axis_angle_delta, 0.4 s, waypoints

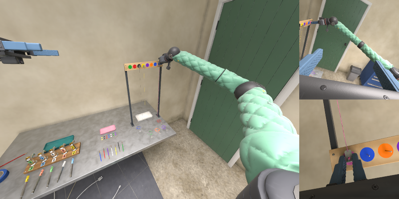R 990 -506 667, 87 6 -49, -7 100 0, 15. L 645 139 819, -2 -100 -7, -98 0 22, 110. Camera 142 -44 847, 79 -33 -51, -39 -92 0

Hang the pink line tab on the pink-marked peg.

right position: 0.0 0.0 0.0; gripper: 3.0
left rotation: -0.82 -0.57 -0.03 0.1
